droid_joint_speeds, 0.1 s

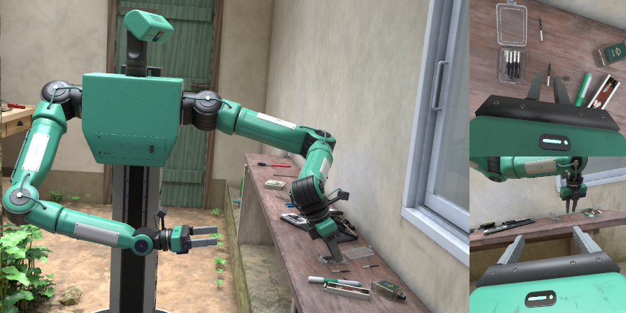R joints 45 7 -97 88 -136 -20 -1, 384 290 852, 2 99 15, 100 -3 2, 96. L joints 44 73 -56 95 -130 93 116, 513 630 858, -5 49 -87, 100 9 0, 24. Torso joints 634. Camera 1807 234 1355, -98 7 -18, 6 100 7

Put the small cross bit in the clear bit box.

[0.00, 0.00, 0.00, 0.00, 0.00, 0.00, 0.00, 0.13, 0.01, -0.01, 0.00, -0.02, -0.01, 0.00, -0.01, 0.79, 0.000]
